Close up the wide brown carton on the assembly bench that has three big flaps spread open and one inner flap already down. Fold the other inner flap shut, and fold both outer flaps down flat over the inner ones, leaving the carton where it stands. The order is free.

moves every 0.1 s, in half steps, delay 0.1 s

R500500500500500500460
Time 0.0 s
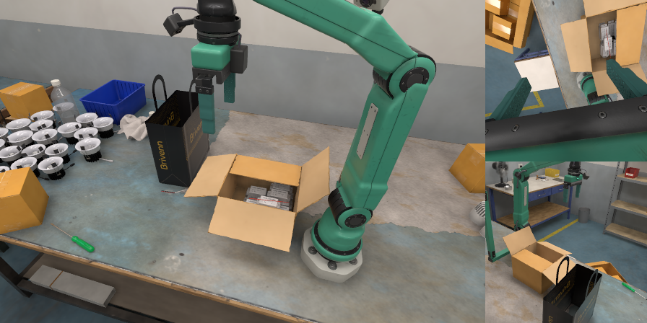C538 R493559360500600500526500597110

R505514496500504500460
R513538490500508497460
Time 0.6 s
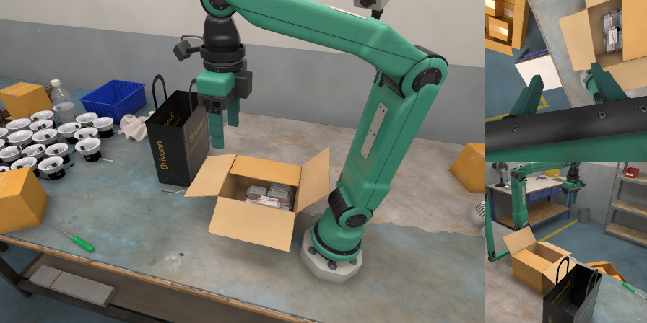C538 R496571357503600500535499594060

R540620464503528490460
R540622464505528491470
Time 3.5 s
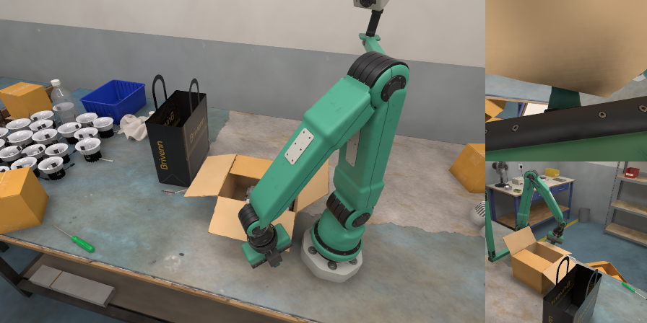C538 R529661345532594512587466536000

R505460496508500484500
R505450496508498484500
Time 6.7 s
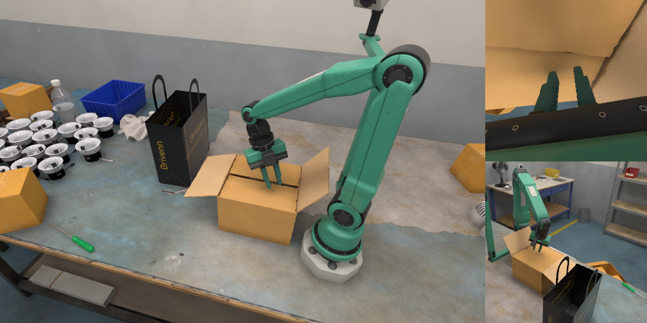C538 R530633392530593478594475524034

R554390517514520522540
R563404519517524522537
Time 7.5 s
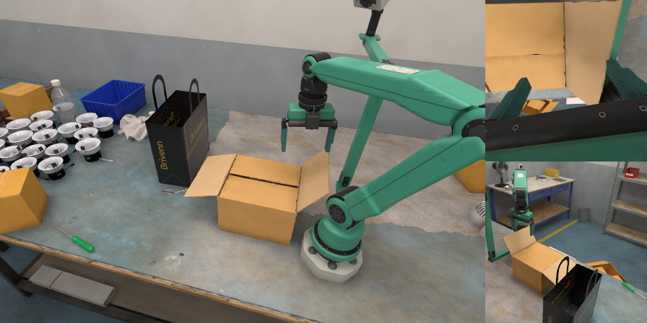C538 R550606399504600494600496492110

R543514512508528504500
R526512508504518502500
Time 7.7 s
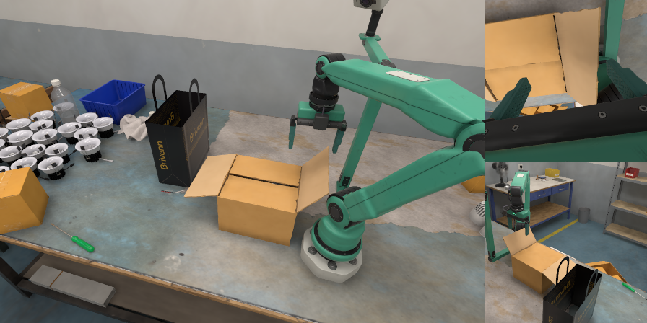C538 R555607400501600498598499481110

hold
hold
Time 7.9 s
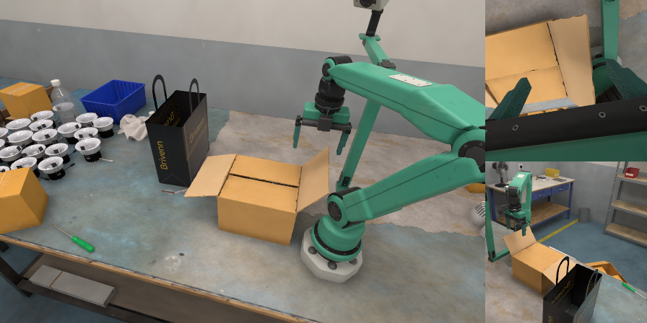C538 R558608401500600500597500475110

hold
R500522500
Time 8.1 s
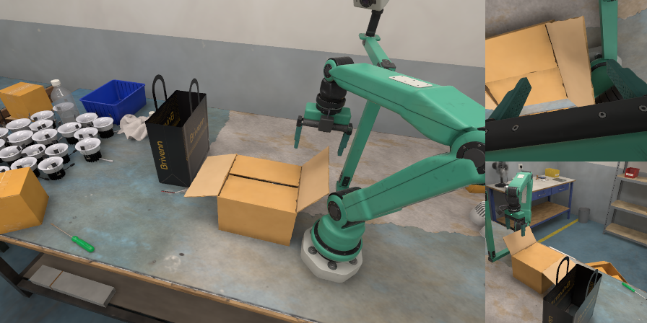C538 R558608401500600500596500474110

R500546500
R496568501
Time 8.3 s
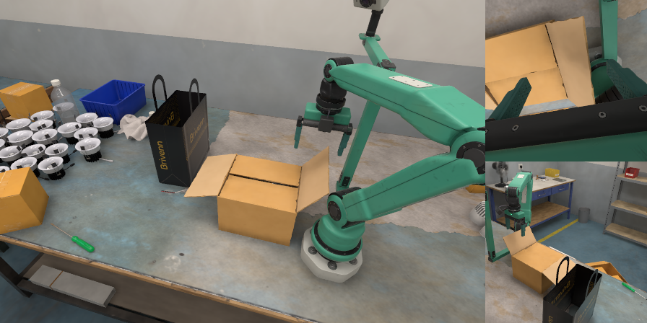C538 R558609401500600500596500474110

R491572502
R478552504
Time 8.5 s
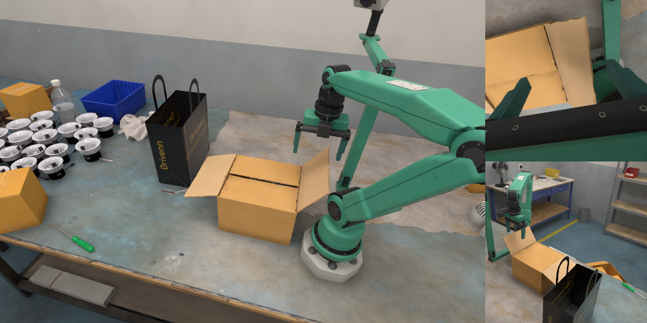C538 R558614401500600500596500474110

R465526507
R450498511503500500500
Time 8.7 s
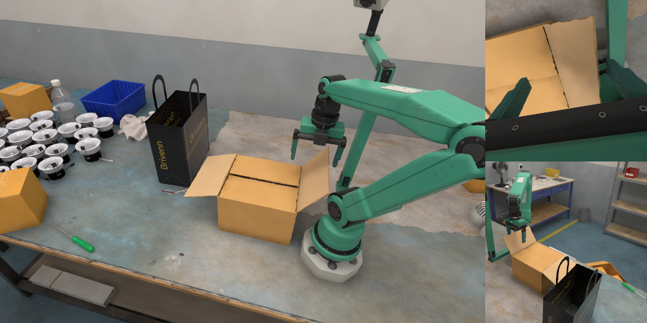C538 R557620401500600500596500474110

R438480515504500502500
R422476520505500504500
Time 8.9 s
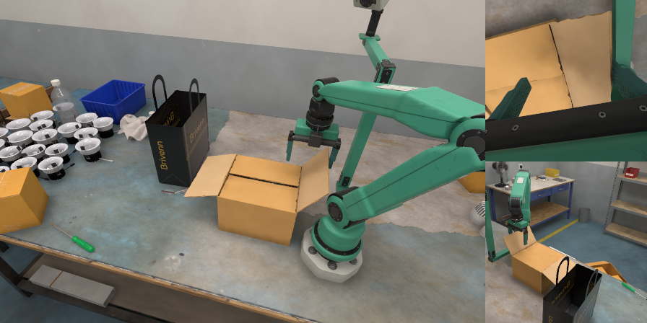C538 R553620402500600500596500474110

R410478524505500504500
R401492526504500505500
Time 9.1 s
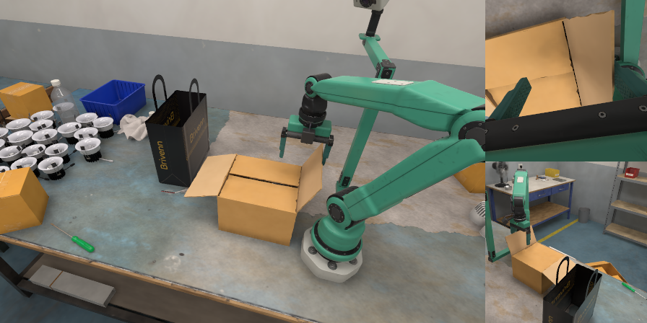C538 R546618404499600502596501474110

R397508527504500505500
R400530525504500505500
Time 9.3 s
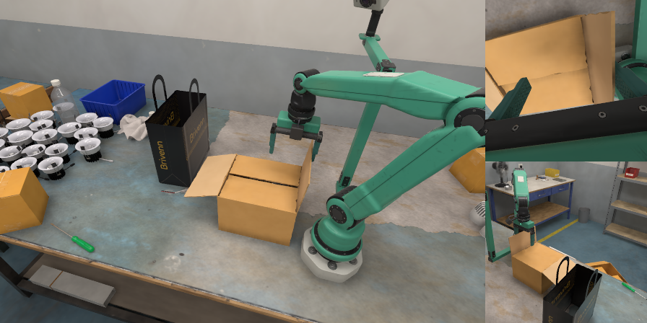C538 R540617406498600503596502474110

R406548523504500505500
R425564518504500505500
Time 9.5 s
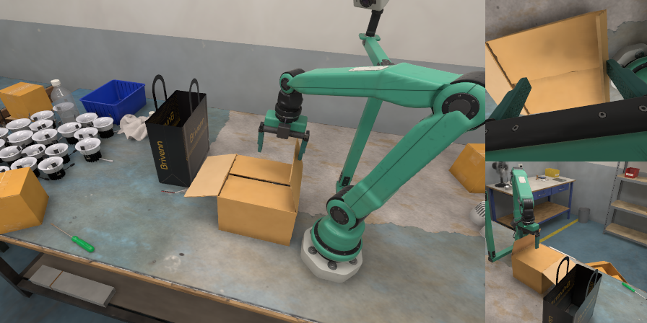C538 R531618408497600503596504474110

R441572513504500505500
R462566510504500505500
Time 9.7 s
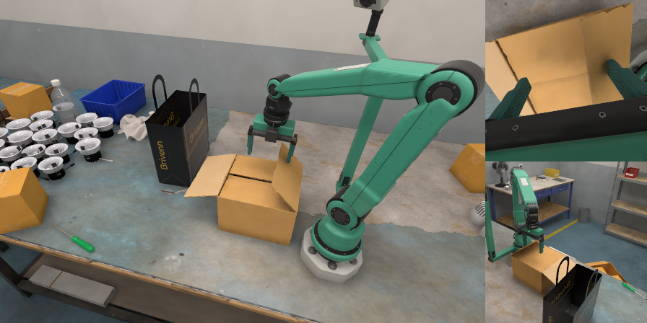C538 R523625411496600504596505474110

R477556506
R488542501
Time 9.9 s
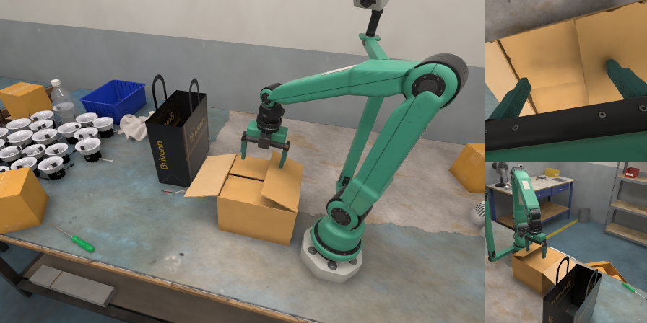C538 R520631411495600505596506474110

R494530499501500502500
R499518498
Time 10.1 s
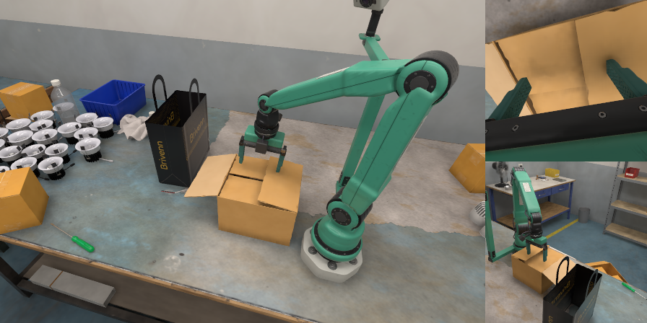C538 R519633412494600506596507474110

hold
R500504500
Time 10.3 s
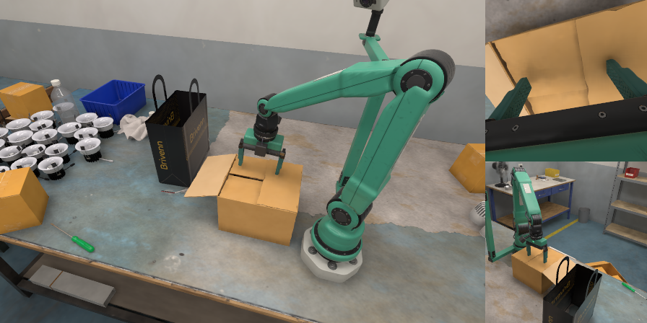C538 R519635412494600506596507474110

hold
hold
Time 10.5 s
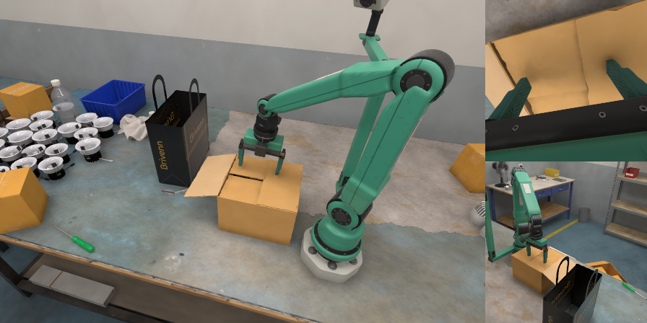C538 R519635412494600506596507474110

hold
hold
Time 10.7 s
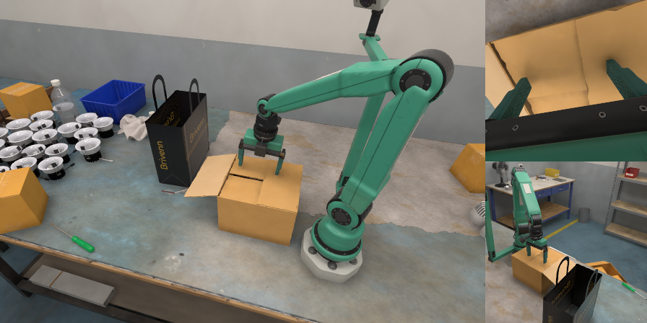C538 R519635412494600505596507474110

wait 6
R496482498501498502484
R490464497501496502460
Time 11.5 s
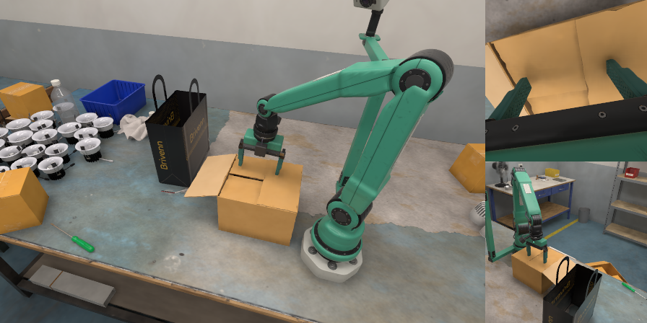C538 R519635412494600505596507474110

R481454495498492497460
R471460492494488492460
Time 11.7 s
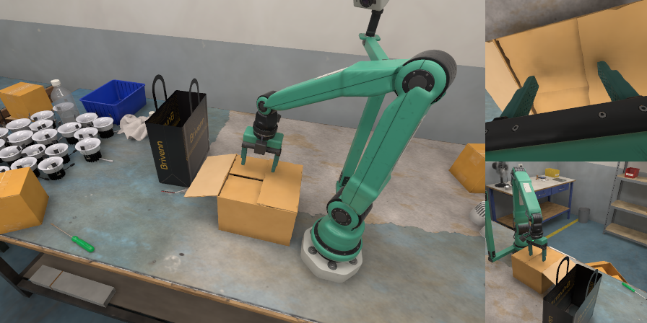C538 R518631411494600505597507475069

R452474487488480484460
R432484482485472481460
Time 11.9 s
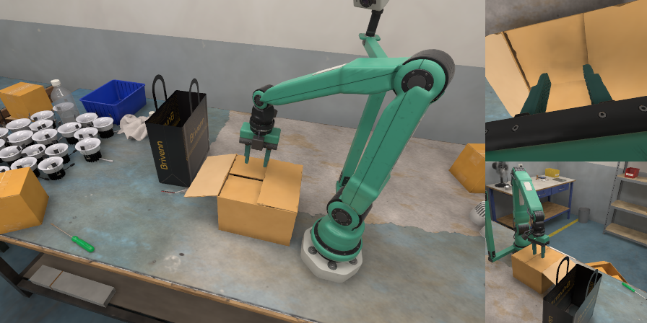C538 R514628411497600502598503480029

R413492476483468478471
R400500476483466478500
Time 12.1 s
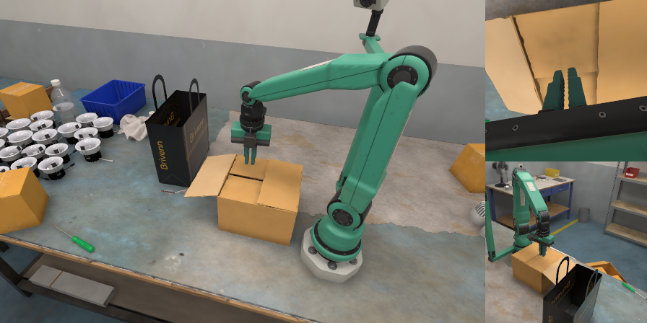C538 R510627409502600498599498486000

R392506478484464477500
R386512480484464477500
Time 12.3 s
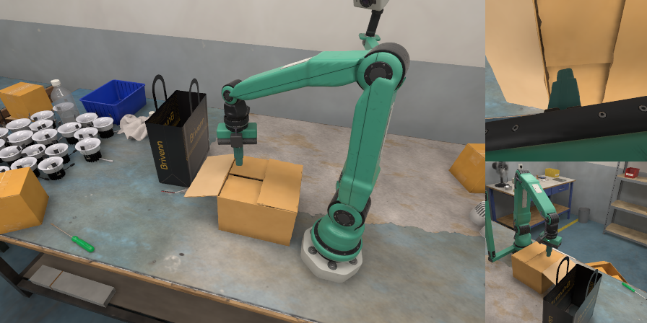C538 R501627407509599494599490497000

R384518484484464477500
R381524487484466477500
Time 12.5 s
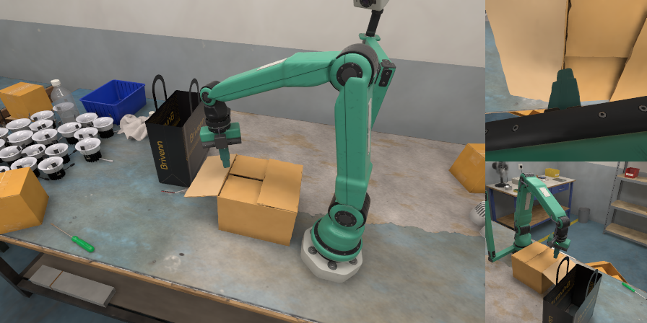C538 R491628405517598491598484508000

R383530490484468477500
R385534493484468477500
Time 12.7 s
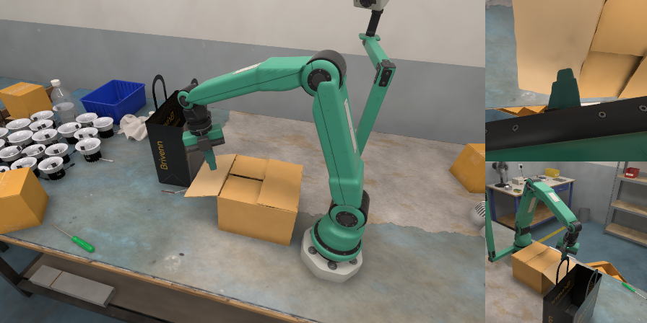C538 R478631404527595488595476521000

R394542497482468476500
R405546498480468478500
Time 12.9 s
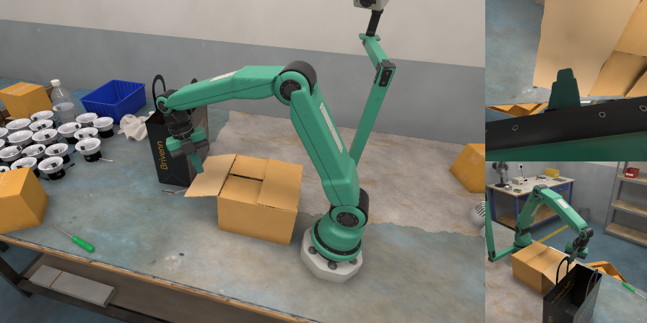C538 R471633404533593486592472529000

R427546501482474481500
R447540501486480485500
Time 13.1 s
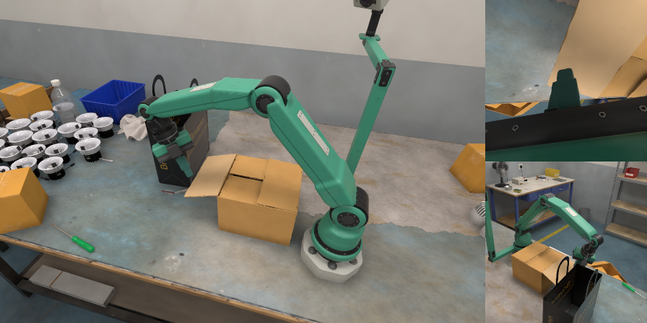C538 R463637403541590484586468539000

R471526502491488492500
hold
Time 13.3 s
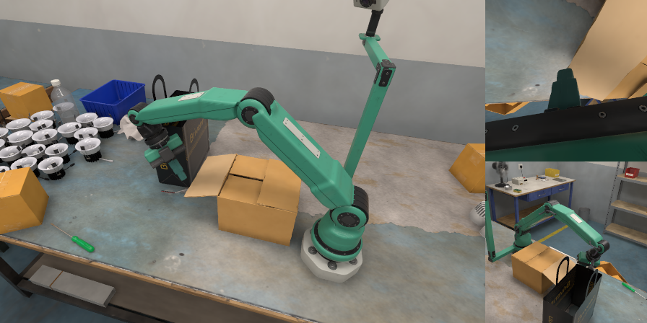C538 R459641404546587483582466545000

hold
hold
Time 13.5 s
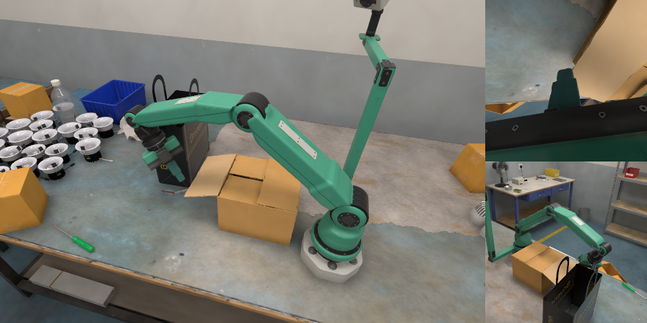C538 R458641404546587482582466546000

hold
R493514501495494494500
R486532498489488489500
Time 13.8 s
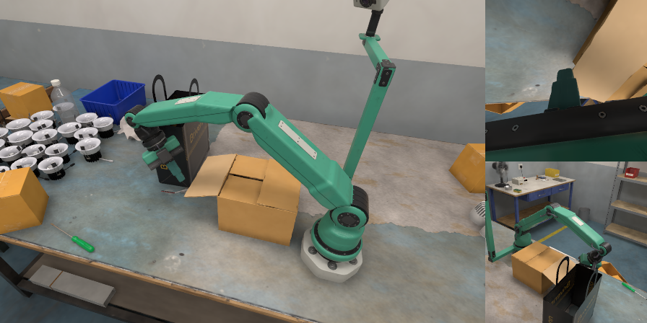C538 R458641404546587482582466546000

R488554497481480482500
R496568495476476478500
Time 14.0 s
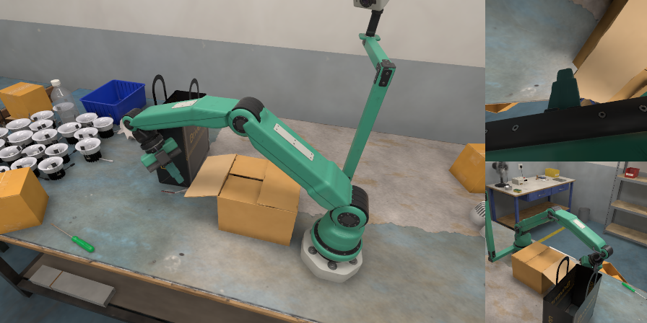C538 R457644404551584481578464551000

R517574492470474478500
R534574489467474477500
